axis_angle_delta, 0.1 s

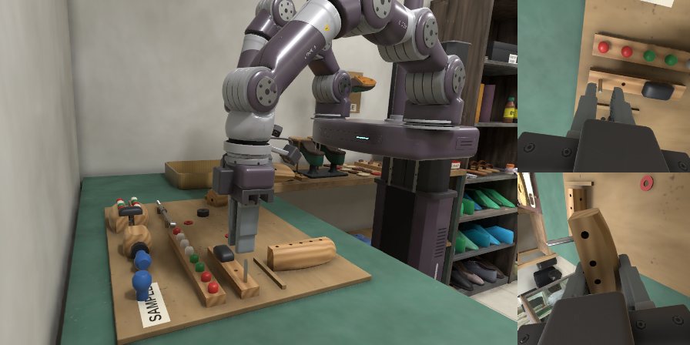R 425 39 144, 0 70 -71, 22 -70 -69, 38. L 587 292 96, 4 -2 -100, 0 -100 2, 20. Base. Camera 778 733 298, -43 -88 -19, -90 44 3

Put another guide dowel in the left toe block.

right position: -0.1 0.0 0.1; rotation: 0.96 -0.13 0.25 0.1; gripper: 2.9
left position: 0.2 0.2 -0.6; rotation: 0.99 -0.15 0.04 1.0
base: 0.0 0.0 0.0
